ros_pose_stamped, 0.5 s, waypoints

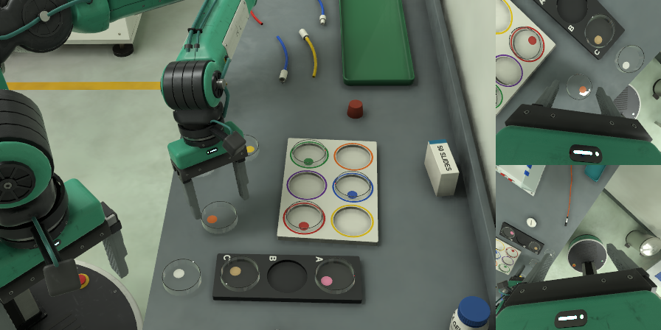R 577 24 1125, 0 0 -100, 0 -100 0, 110. L 394 344 869, 25 -7 -97, -26 -97 0, 74. Camera 999 -64 1685, -55 43 -71, 66 75 -6
right_pose: {position: {x: 0.5775, y: 0.0243, z: 1.1249}, orientation: {x: 1.000, y: 0.000, z: -0.001, w: 0.001}}
right_gripper: {position: 0.1100}
left_pose: {position: {x: 0.3938, y: 0.3440, z: 0.8685}, orientation: {x: 0.983, y: -0.128, z: 0.131, w: 0.017}}
left_gripper: {position: 0.0741}

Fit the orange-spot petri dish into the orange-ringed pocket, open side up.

right_pose: {position: {x: 0.5772, y: 0.0243, z: 1.1251}, orientation: {x: 1.000, y: 0.000, z: 0.000, w: 0.000}}
left_pose: {position: {x: 0.3915, y: 0.3404, z: 0.8593}, orientation: {x: 0.983, y: -0.129, z: 0.130, w: 0.018}}
